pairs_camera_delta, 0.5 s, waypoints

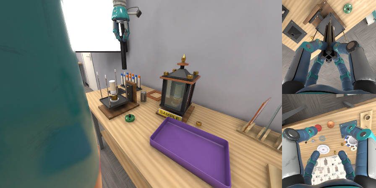R 344 86 -248, 1 91 41, 32 -39 86, 60, tips 0 -36 123, 36 0 123, 0 37 123, -37 0 123. L -97 -285 492, 0 90 44, 69 31 -65, 11, tips 0 12 122, 12 0 122, 0 -12 122, -12 0 122. Base. Head 57 24. Camera 1129, 0 -91 -41

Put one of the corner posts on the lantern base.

R: grip=-1 thumb thumb_x=+0 thumb_y=+1 thumb_z=+0 index index_x=+0 index_y=+0 index_z=+0 middle middle_x=+0 middle_y=+0 middle_z=+0 ring ring_x=+0 ring_y=+0 ring_z=+0 | L: position x=+2 y=+129 z=+55 rotation rx=+0.0 ry=+0.4 rz=+0.3 grip=-11 thumb thumb_x=+0 thumb_y=-29 thumb_z=-22 index index_x=-40 index_y=+0 index_z=-39 middle middle_x=+1 middle_y=+40 middle_z=-39 ring ring_x=+38 ring_y=+0 ring_z=-39 | base forward=+0 left=+0 turn_left=+0.0
